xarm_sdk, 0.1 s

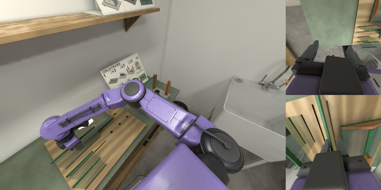R 468 113 106, 0 0 -100, 96 26 0, 27. L 401 441 380, 0 0 -100, 0 -100 0, 94. Base. Head -37 46. Camera 115 -48 686, 56 -42 -72, -60 -80 0
right.set_servo_cartesian([468.1, 112.7, 106.1, -179.7, -0.1, 105.3])
right.set_gripper_position(246)
left.set_servo_cartesian([400.8, 440.6, 380.4, 180.0, 0.0, 0.0])
left.set_gripper_position(850)
base.move(0.0, 0.0, 0.0)
head.move(-36.9, 45.8)

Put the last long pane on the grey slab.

right.set_servo_cartesian([467.7, 112.7, 99.2, -180.0, -0.1, 105.3])
left.set_servo_cartesian([400.4, 440.4, 380.3, 180.0, 0.0, 0.0])
